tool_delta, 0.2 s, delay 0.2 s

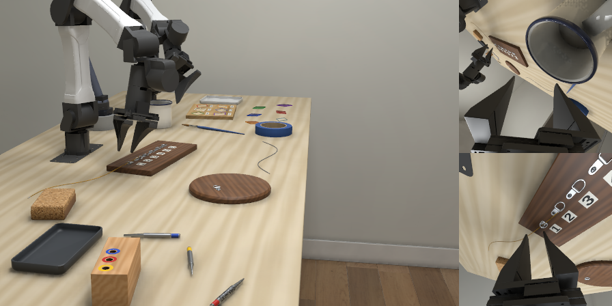R -244 375 1460, -14 97 -22, 90 22 38, 29. L -182 324 1916, 19 60 -77, 64 52 56, 75. Camera 432, 0 26 97, 100 -1 0

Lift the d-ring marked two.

R520531489507490443500 L500500500
